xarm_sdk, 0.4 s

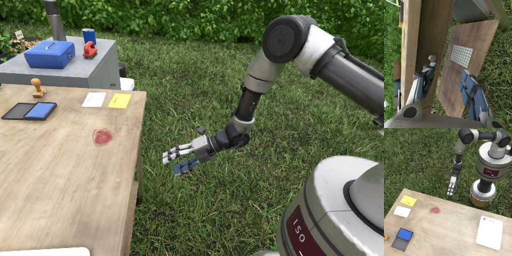R 473 -323 68, 82 -1 -57, -57 0 -82, 66. Camera 521 200 626, -15 -79 -59, -99 10 11
arm.set_servo_cartesian([473.1, -323.5, 68.2, -124.9, -0.1, -90.3])
arm.set_gripper_position(468)

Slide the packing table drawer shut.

arm.set_servo_cartesian([459.7, -323.8, 70.6, -125.1, 0.0, -89.9])
arm.set_gripper_position(847)
